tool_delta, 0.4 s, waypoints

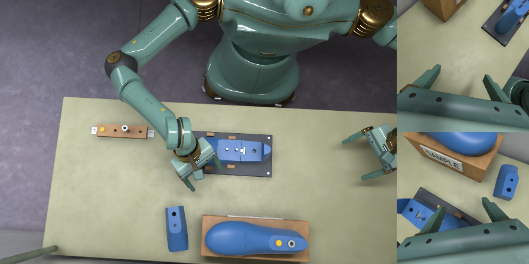R 8 1008 85, 33 84 -43, -79 0 -61, 87. L 436 996 133, -45 87 -21, -40 1 91, 100. Base. Camera 1114, -1 98 21, 100 1 0

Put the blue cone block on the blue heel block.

R515621530469504547500 L500500500 B500500500
